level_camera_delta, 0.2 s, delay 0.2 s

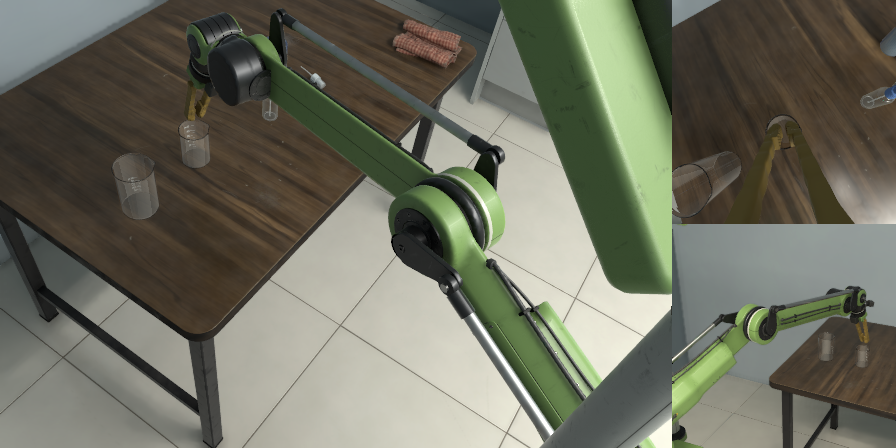R -204 903 1032, -24 92 30, 79 0 62, 6. Camera 1043, 8 77 64, 99 -10 0

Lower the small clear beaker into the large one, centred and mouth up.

R500505500500500500502
